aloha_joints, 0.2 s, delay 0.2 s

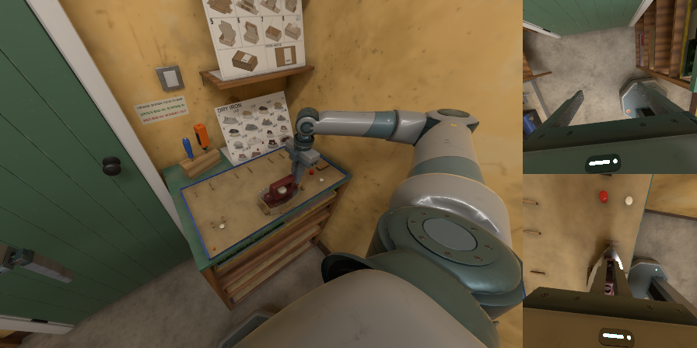R joints 77 78 -84 121 84 -86 -47, 458 -450 97, 0 0 -100, -100 1 0, 14. L joints 75 63 -72 122 87 -98 57, 496 344 143, 0 0 -100, 0 -100 0, 128. Torso joints 733. Base. Head -34 44. Camera 122 -47 621, 59 -40 -70, -56 -83 0
[1.305, 1.104, -1.250, 2.128, 1.513, -1.702, 1.001, 1.00, 1.346, 1.369, -1.463, 2.112, 1.473, -1.494, -0.819, 0.11, 0.733, 0.000, 0.000, 0.000, -0.597, 0.774]

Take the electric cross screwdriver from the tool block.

[1.305, 1.104, -1.250, 2.127, 1.513, -1.702, 1.000, 1.00, 1.415, 1.352, -1.393, 2.102, 1.558, -1.564, -0.745, 0.39, 0.733, 0.000, 0.000, 0.000, -0.596, 0.774]
